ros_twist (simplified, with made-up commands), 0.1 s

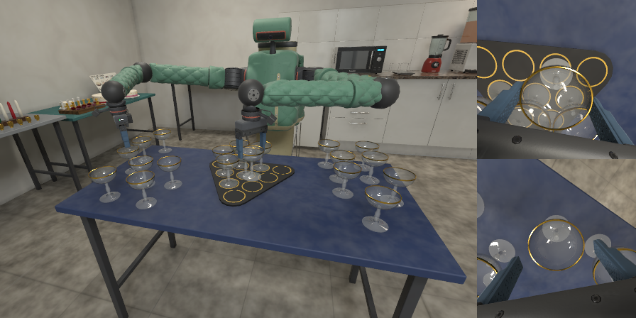R 788 -521 869, 0 0 -100, -69 -72 0, 102. L 804 48 877, 0 0 -100, 79 -61 0, 91. Base. Camera 1589 241 1220, -87 -27 -42, -28 96 -3

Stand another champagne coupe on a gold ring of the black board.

right_twist: {linear: {x: 0.000, y: 0.006, z: 0.000}, angular: {x: 0.00, y: 0.00, z: 0.00}}
right_gripper: {position: 0.102}
left_twist: {linear: {x: 0.000, y: 0.006, z: 0.000}, angular: {x: 0.00, y: 0.00, z: 0.00}}
left_gripper: {position: 0.086}
cmd_vel: {linear: {x: 0.000, y: 0.000}, angular: {z: 0.00}}
